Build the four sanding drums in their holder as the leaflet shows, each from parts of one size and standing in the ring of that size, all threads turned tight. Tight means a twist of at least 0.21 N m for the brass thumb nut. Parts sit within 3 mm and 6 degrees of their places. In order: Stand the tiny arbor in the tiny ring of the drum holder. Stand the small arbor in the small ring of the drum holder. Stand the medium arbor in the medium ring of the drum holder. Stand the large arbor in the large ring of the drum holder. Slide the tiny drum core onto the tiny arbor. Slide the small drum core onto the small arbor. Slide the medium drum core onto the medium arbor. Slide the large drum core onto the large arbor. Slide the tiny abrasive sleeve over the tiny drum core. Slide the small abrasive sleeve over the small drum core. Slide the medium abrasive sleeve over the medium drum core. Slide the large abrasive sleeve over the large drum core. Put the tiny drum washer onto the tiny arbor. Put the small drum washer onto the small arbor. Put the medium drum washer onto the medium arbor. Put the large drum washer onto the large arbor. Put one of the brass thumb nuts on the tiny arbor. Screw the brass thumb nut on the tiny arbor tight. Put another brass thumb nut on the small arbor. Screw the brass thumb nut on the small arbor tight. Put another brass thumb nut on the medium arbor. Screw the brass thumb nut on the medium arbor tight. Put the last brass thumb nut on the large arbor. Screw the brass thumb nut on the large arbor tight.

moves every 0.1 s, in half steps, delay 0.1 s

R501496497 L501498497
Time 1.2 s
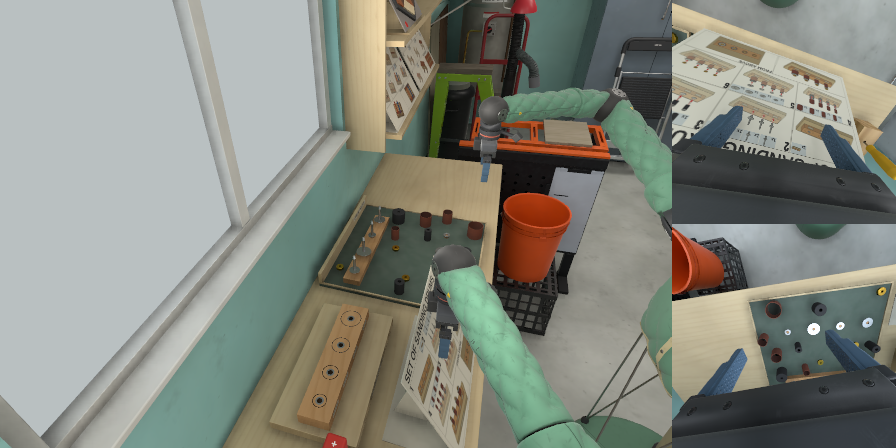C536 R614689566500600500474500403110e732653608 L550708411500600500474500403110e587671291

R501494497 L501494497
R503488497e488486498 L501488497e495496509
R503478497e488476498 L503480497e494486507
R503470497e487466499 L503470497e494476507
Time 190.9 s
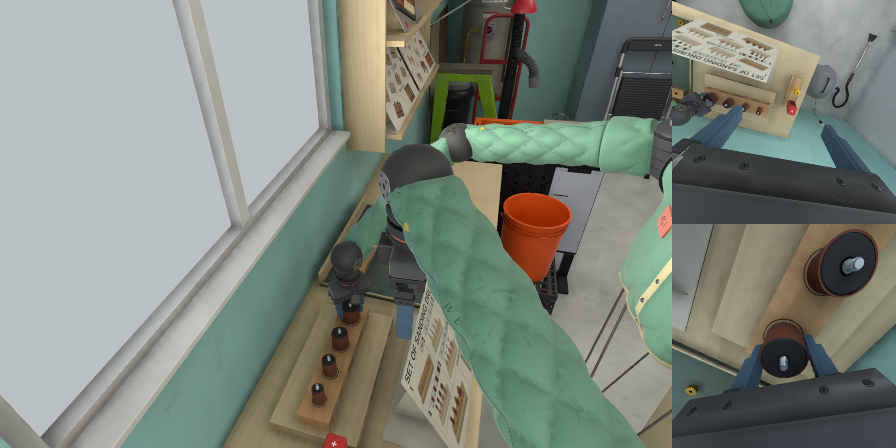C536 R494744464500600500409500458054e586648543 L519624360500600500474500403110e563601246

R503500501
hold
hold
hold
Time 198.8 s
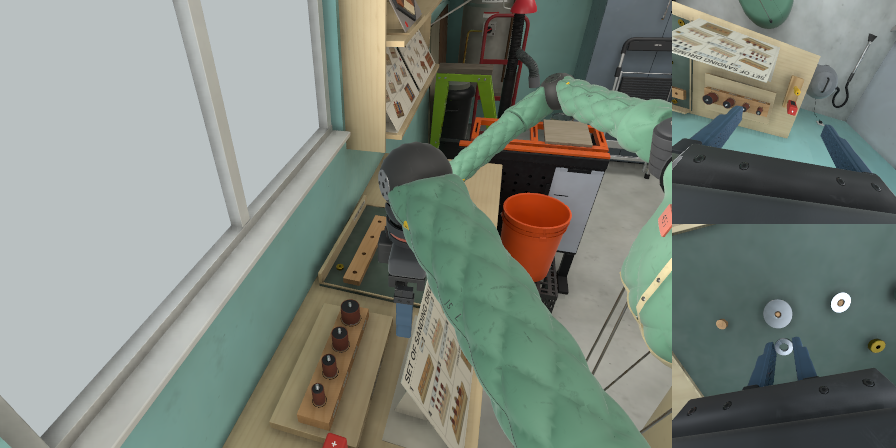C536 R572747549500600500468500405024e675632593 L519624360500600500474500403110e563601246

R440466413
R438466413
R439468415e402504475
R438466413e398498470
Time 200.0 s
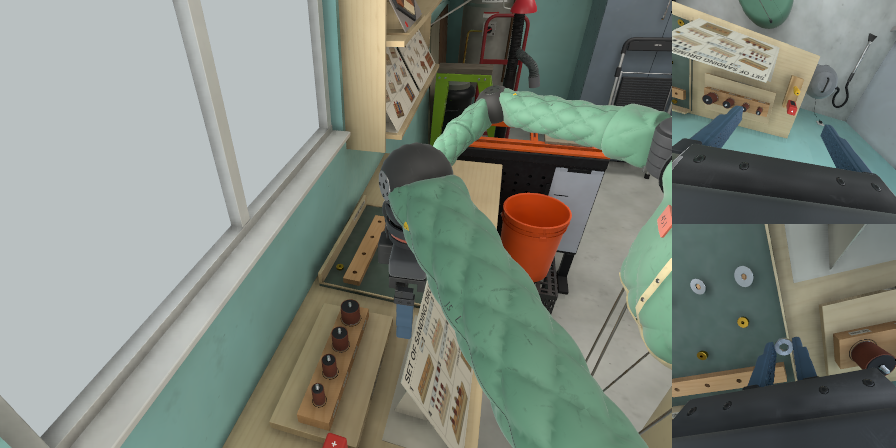C536 R530727492500600500468500405024e618633574 L519625360500600500474500403110e563601246

R443482409
R445486408e412508427
R446490410e414510422
R446494410e420512421
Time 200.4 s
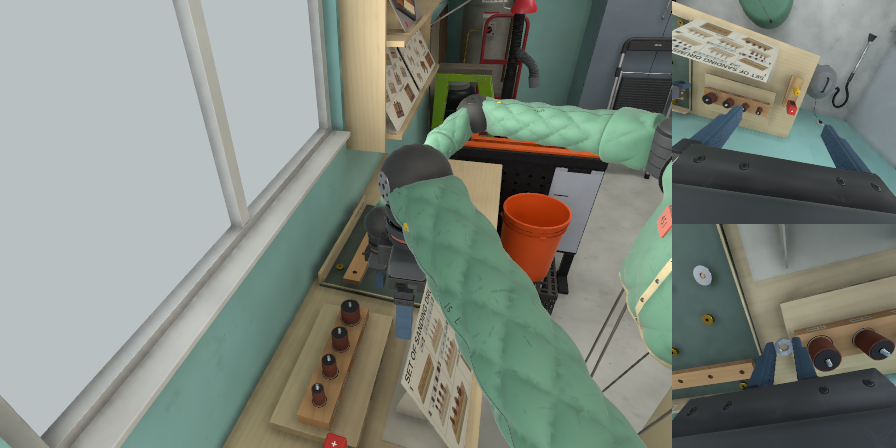C536 R517724472500600500468500405024e600634561 L519625360500600500474500403110e563601246

R447496408
R447496408
R447496408
R449496409
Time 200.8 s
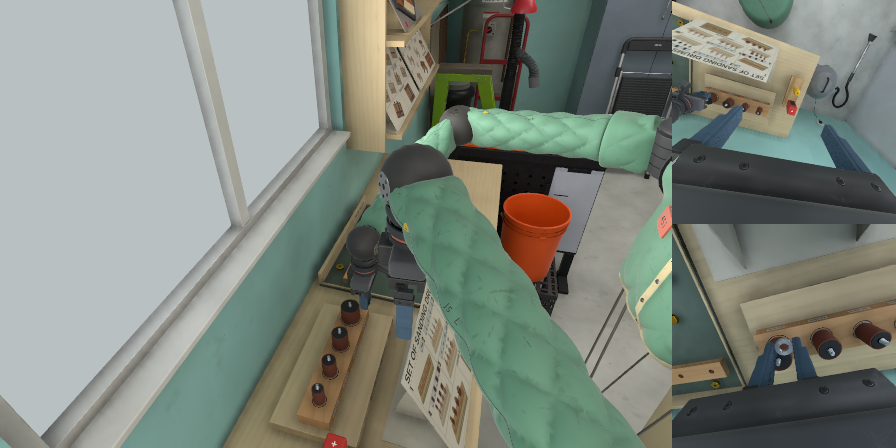C536 R504724451500600500468500405024e584635544 L519625360500600500474500403110e563601246

R449496409
R448498409
R448498411
R449498409
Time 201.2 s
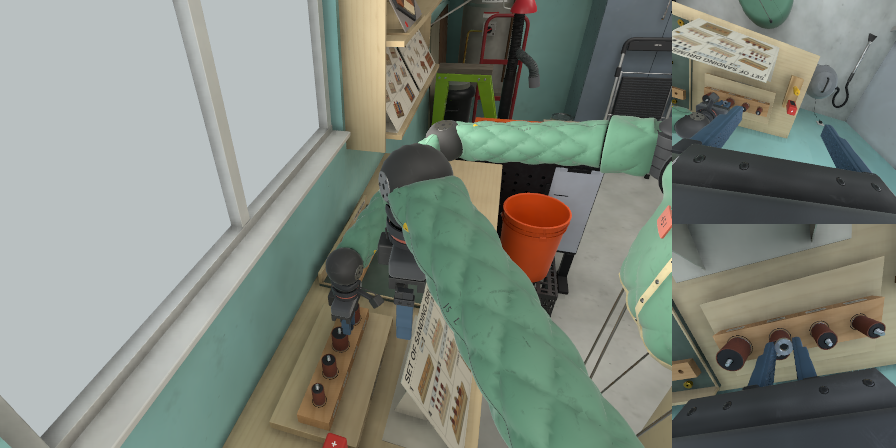C536 R492724430500600500468500405024e571638525 L519625360500600500474500403110e563600246

R449498409
R451502412
R453506418
R463510435
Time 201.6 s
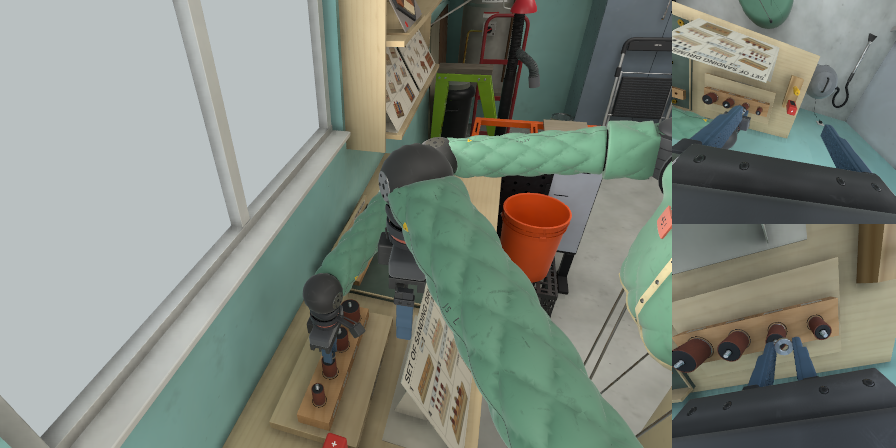C536 R480725410501600500468500405024e562640503 L519625360500600500474500403110e563600246

R472514451
R484518472
R494516487
R499508498
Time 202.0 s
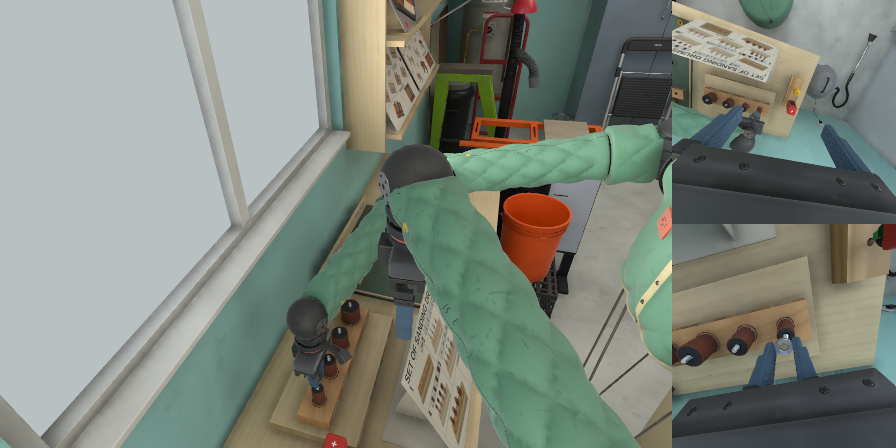C536 R473728398500600500468500405024e558643489 L519625359500600500474500403110e563600246

hold
hold
hold
hold
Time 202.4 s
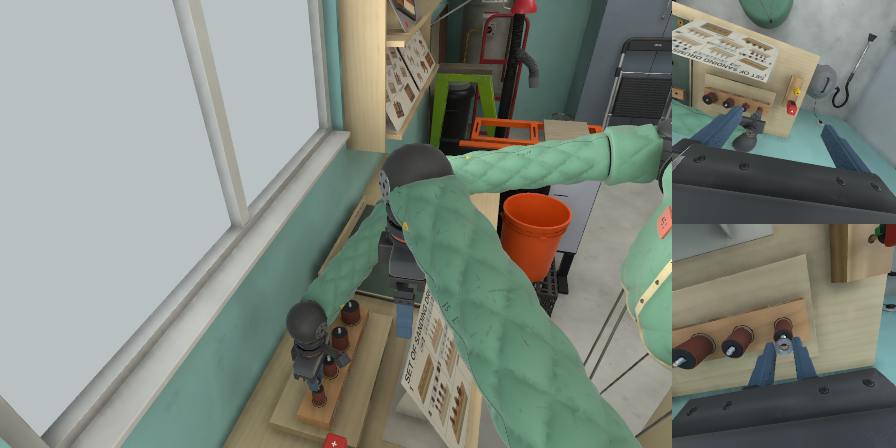C536 R473730398500600500468500405024e558644488 L519624360500600500474500403110e563600246

hold
R504498505
hold
hold
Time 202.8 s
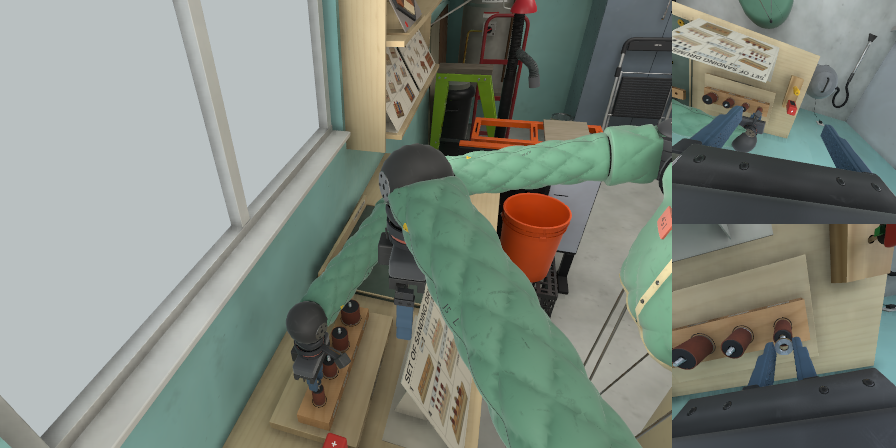C536 R473730398500600500468500405024e558644488 L519625360500600500474500403110e563600246

hold
hold
hold
R503500501
R503504503
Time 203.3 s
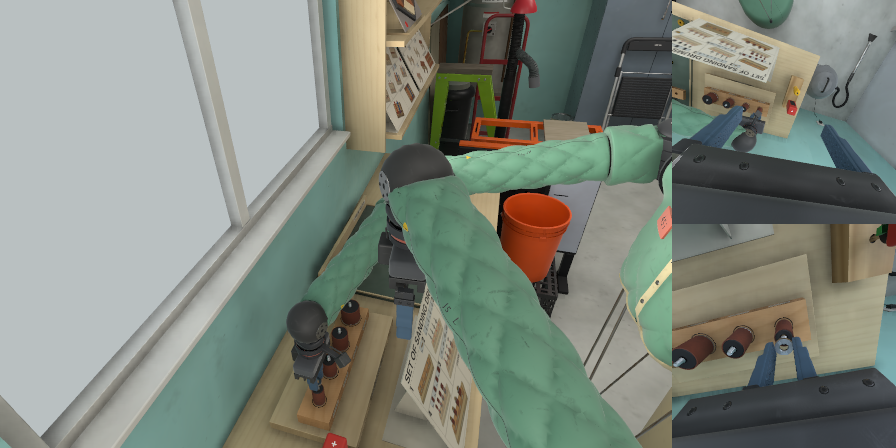C536 R473730398500600500468500405024e558644488 L519625360500600500474500403110e563600246

R503506503
R503506503
R504508500
R504508500
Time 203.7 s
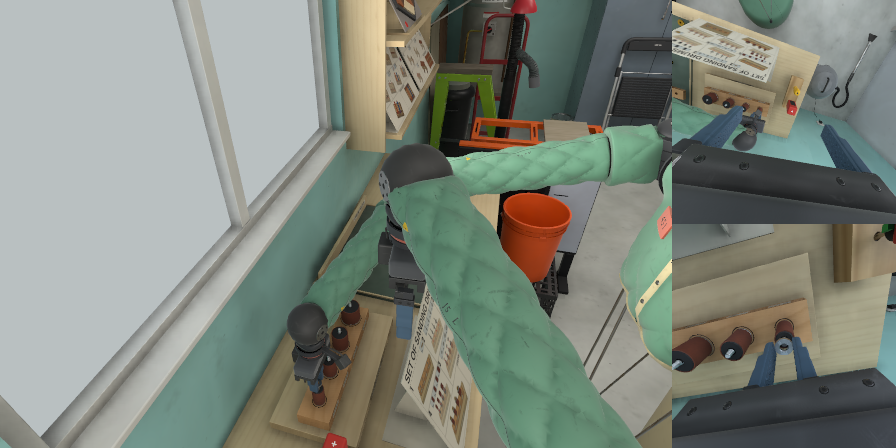C536 R473732398500600500468500405024e558645488 L519625360500600500474500403110e563600246

R503508501
R503508501
R503508501
R503506503
